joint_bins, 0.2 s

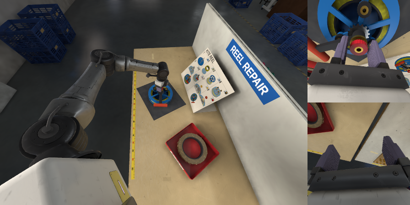R joints 104 72 -94 125 99 -95 53, 400 -340 361, 0 0 -100, 0 -100 0, 94. L joints 73 58 -93 87 82 -72 -38, 538 403 119, 0 0 -100, 93 36 0, 44. Torso joints 407. Head 52 60. Camera 200 52 740, 30 39 -87, 79 -61 0

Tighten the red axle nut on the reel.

128 128 128 128 129 127 128 255 130 128 126 128 129 128 218 120 127 128 128
